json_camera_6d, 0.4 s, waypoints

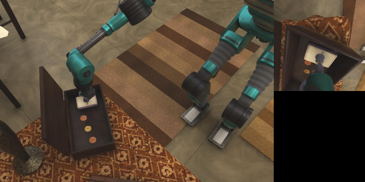R -202 37 895, -9 62 78, 61 -58 54, 0. Camera 783, 0 -58 -81
{"arm": {"position": [-0.202, 0.037, 0.895], "rotation": [-0.785, -0.527, 0.325, 0.612, -0.580, 0.538], "gripper": 0.000}}

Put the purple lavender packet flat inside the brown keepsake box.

{"arm": {"position": [-0.201, 0.046, 0.907], "rotation": [-0.786, -0.520, 0.336, 0.614, -0.592, 0.521], "gripper": 0.000}}
